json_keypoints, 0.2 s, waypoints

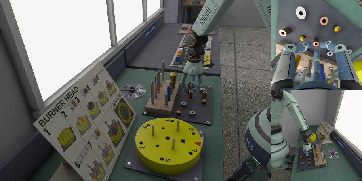R 211 -335 917, 0 0 -100, 42 91 0, 23, tips 0 -23 145, 16 9 144, -16 9 144. Base. Camera 542 529 1448, -5 -86 -51, -99 9 -5
{"arm": {"points": [211.2, -334.4, 1036.9, 202.1, -354.4, 917.0, 220.2, -315.2, 916.8], "thumb": [0.0, -22.7, 145.1], "index": [15.8, 8.8, 144.5], "middle": [-15.8, 8.8, 144.5]}, "base": [0.0, 0.0, 0.000]}

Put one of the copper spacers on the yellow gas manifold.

{"arm": {"points": [211.1, -335.8, 1022.9, 199.2, -362.1, 903.0, 223.0, -310.4, 902.8], "thumb": [0.0, -26.6, 146.7], "index": [23.1, 12.8, 147.2], "middle": [-23.2, 12.8, 147.1]}, "base": [-0.1, 0.3, 0.000]}
